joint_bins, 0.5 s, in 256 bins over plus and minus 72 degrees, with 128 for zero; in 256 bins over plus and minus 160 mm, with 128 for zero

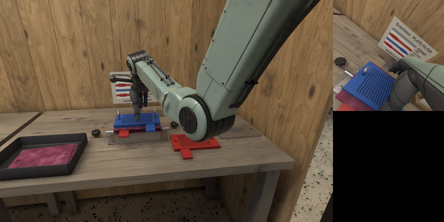R joints 37 17 92 -15 -76 24, 546 -397 951, 0 0 -100, 46 -89 0, 115, tips 19 -18 145, 27 126 149, 5 131 147, -17 132 143. Torso joints 763. Base. Camera 158 280 1261, 32 -87 -37, -94 -35 0

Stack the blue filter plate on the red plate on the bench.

129 128 126 128 130 128 255 128 128 128 128 128 128 128 128 128 128 128 128 128 128 128 128
